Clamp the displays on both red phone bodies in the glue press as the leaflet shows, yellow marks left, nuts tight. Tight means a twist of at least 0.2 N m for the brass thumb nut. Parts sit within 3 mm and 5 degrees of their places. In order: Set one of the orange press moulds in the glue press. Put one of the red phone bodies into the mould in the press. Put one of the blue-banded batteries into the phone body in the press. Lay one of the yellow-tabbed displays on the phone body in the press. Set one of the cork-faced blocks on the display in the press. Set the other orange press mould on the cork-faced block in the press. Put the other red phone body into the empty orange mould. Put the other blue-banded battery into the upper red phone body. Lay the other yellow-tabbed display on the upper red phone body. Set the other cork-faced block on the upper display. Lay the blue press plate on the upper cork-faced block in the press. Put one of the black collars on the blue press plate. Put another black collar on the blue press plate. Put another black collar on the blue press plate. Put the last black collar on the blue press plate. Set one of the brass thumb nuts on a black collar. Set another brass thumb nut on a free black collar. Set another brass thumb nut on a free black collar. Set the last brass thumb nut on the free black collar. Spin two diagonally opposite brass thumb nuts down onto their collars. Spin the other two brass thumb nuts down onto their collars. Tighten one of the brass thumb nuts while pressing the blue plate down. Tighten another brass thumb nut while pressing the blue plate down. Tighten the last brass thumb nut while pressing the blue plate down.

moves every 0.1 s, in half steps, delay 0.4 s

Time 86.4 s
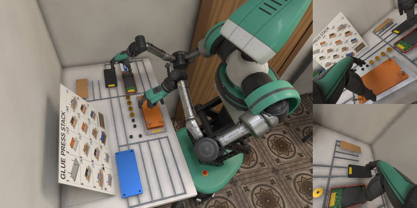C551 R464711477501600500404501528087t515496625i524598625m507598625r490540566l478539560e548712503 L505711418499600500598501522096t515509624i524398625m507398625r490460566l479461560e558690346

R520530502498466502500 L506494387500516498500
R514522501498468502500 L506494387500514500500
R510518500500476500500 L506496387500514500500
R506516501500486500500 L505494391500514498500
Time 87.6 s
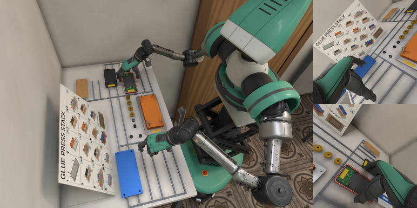C551 R473725477499600499403499478087t515496625i524598625m507598625r490540566l478539560e565716515 L508707356501600500600499491096t515509624i524398625m507398625r490460566l479461560e600677305

hold
R500500500
hold
hold
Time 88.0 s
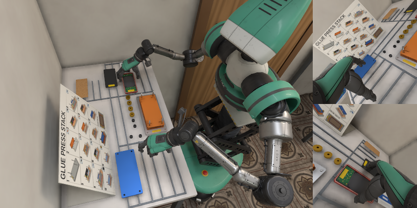C551 R473725477499600499403499478087t515496625i524598625m507598625r490540566l478539560e565716515 L508707355502600500600498491096t515509624i524398625m507398625r490460566l479461560e600676305

R500502500
R500512500
R500522500
R500526500
R500524500
R500520498
R502516498
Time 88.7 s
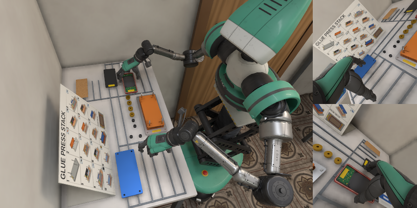C551 R473727477499600499402499478087t515496625i524598625m507598625r490540566l478539560e565716515 L508707355502600500600498491096t515509624i524398625m507398625r490460566l479461560e600676305

R502510500
hold
hold
hold
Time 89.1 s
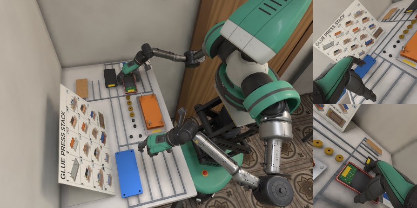C551 R473732477499600499403499478087t515496625i524598625m507598625r490540566l478539560e568717514 L508707355502600500600498491096t515509624i524398625m507398625r490460566l479461560e600677305

Rt500505500i500494500m500495500
Rt500510500i500489500m500489500
Rt500503500i500499500m500498500
Rt500508501i500497501m500496500r500500498l500500498
Rt500514500i499494500m500495499r500500497l501500497
Rt500518499i499489500m500490499
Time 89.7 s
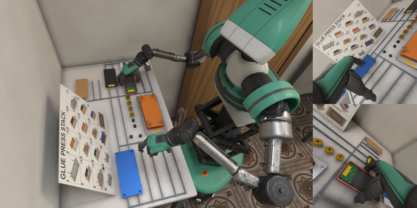C551 R473733477499600499403499478085t515497625i524596625m507597625r490540566l478539560e568718514 L508707355502600500600498491096t515509624i524398625m507398625r490460566l479461560e600677305

Rr500500497l501501497
Rt501516499i500491500m500491499r500500497
Rl500500498 L502500500
Rr500500497l500500498
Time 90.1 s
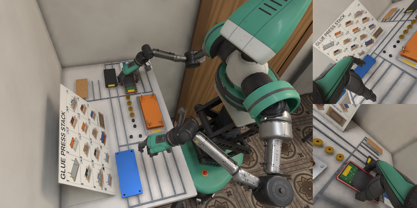C551 R473733477499600499403499478071t515505625i524591626m507591625r490540564l479539558e568718514 L508707355502600500600498491096t515509624i524398625m507398625r490460566l479461560e600677305

Rl500500498
hold
Rt501517499r500501498l500501498
R500488500
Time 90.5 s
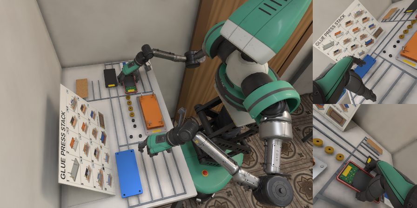C551 R473733477499600499403499478069t515505625i524589626m507590625r490540561l479540555e568718514 L508707355502600500600498491096t515509624i524398625m507398625r490460566l479461560e600676305

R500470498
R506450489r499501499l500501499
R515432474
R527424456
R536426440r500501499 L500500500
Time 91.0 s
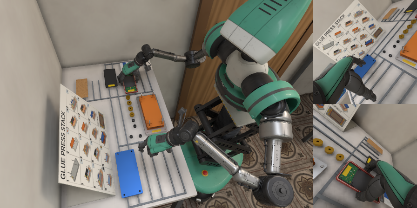C551 R473732477499600499403499478069t515505624i524589626m507589625r491541558l479541552e568718514 L508707355502600500600498491096t515509624i524398625m507398625r490460566l479461560e600676305

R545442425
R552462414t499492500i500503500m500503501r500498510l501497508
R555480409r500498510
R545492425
